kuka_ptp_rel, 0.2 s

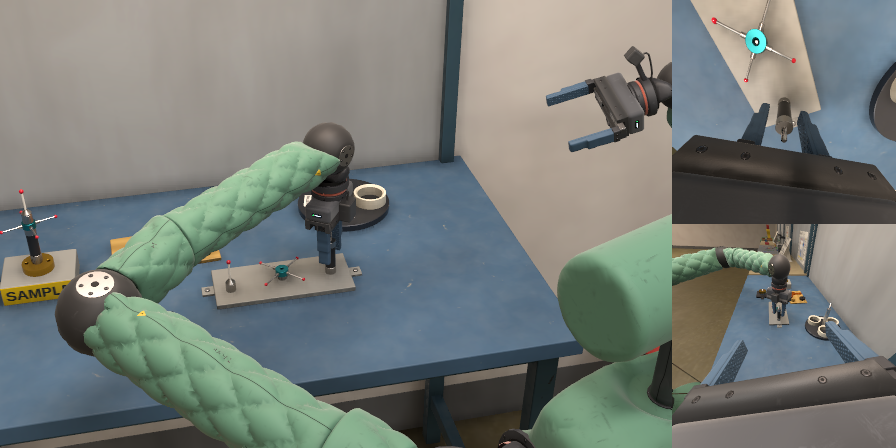R joints 50 38 -4 112 -74 83 -35, 710 -255 1141, 22 93 -28, 95 -15 26, 110. L joints 99 41 -90 102 -83 94 110, 783 152 918, 0 0 -100, 76 -65 0, 40. Torso joints 478. Camera -530 570 1863, 80 -26 -54, -32 -95 -1

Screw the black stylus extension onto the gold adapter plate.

L: PTP_REL {A1 0.03, A2 -0.09, A3 0.02, A4 0.01, A5 0.03, A6 0.01, A7 0.09}
